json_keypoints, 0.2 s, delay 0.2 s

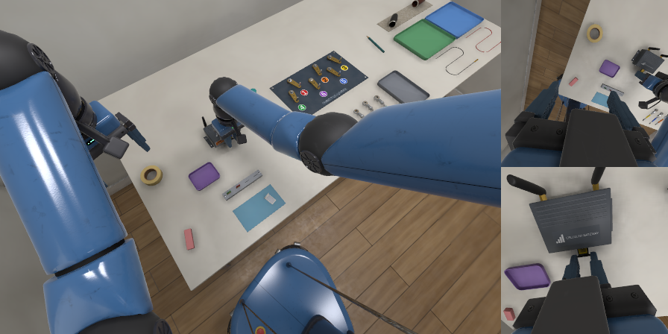R 583 -297 838, 0 0 -100, -22 -98 0, 23. L 594 -18 1100, 0 0 -100, 0 -100 0, 94. Base. Camera 274 -39 1491, 28 -31 -91, -77 -64 -1
{"right": {"points": [583.3, -297.6, 958.4, 587.9, -276.0, 838.5, 578.4, -318.2, 838.3]}, "left": {"points": [594.3, -17.6, 1220.3, 594.2, -74.6, 1100.3, 594.2, 39.4, 1100.3]}, "base": [0.0, 0.0, 0.000]}

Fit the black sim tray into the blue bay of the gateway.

{"right": {"points": [592.6, -299.5, 958.7, 596.9, -279.7, 838.8, 588.2, -318.2, 838.6]}, "base": [-0.1, 0.0, 0.000]}
